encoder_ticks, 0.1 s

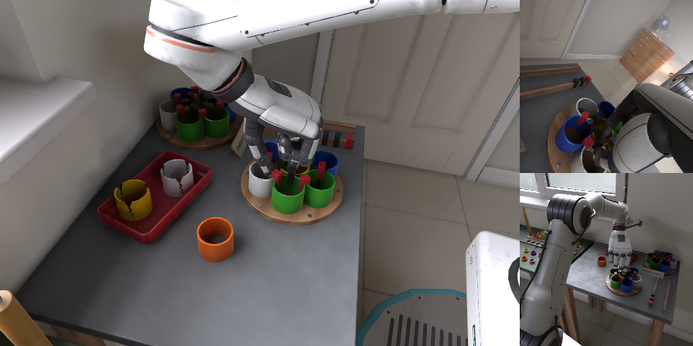R joints -9 32 79 -68 135 104, 562 -6 70, -5 -4 -100, -82 -57 6, 11, tips 21 44 177, 22 89 178, 9 62 97, -14 58 87, -31 56 79. Torso joints 309. Base. Camera 432 476 493, 25 -70 -67, -93 -37 5
1946,2410,2941,1274,3587,3232,11,21,44,177,22,89,178,9,62,97,-14,58,87,-31,56,79,309,0,0,2048

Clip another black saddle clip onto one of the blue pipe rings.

1936,2375,2950,1226,3601,3158,23,21,35,176,21,98,178,9,62,100,-14,58,90,-31,56,81,308,0,0,2048
